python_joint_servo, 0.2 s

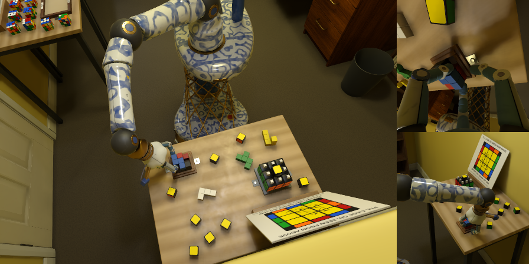R joints 56 74 60 67 139 -76 -44, 561 -189 39, -8 35 -93, -78 -61 -16, 39, tips 0 -29 147, 21 12 144, -26 16 146. Torso joints 509. Camera 899 -56 879, -47 -2 -88, 9 99 -7
arm.servo_j([0.978, 1.286, 1.046, 1.176, 2.430, -1.319, -0.760])
arm.gripper.move(0.039)
arm.move_thumb(0.000, -0.029, 0.147)
arm.move_index(0.021, 0.012, 0.144)
arm.move_middle(-0.026, 0.016, 0.146)
torso.move(0.509)

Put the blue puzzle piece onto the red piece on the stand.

arm.servo_j([0.978, 1.287, 1.044, 1.182, 2.426, -1.310, -0.757])
arm.gripper.move(0.025)
arm.move_thumb(0.000, -0.025, 0.145)
arm.move_middle(-0.021, 0.010, 0.144)
